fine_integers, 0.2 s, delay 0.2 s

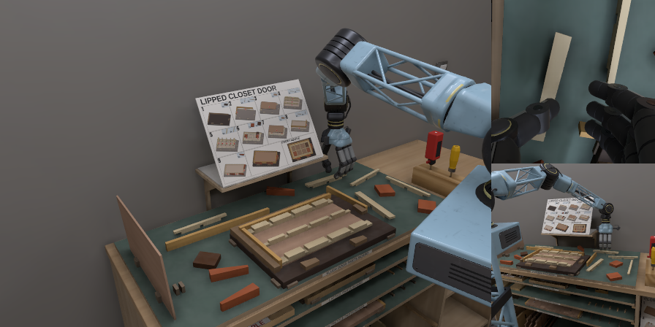R 743 -473 934, -5 3 -100, -100 6 5, 35, tips 0 -30 176, 30 29 178, 0 28 178, -30 29 178. Base. Camera -25 807 1610, 65 -65 -40, -72 -69 -5
74255,-47276,93399,21357,-22784,-816,3541,0,-3044,17603,3034,2855,17824,0,2827,17835,-3034,2853,17839,0,0,0

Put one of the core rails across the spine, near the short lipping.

78414,-48353,92585,18710,-24968,-757,3528,0,-3032,17597,3034,2861,17819,0,2811,17826,-3034,2798,17824,7,-1,3
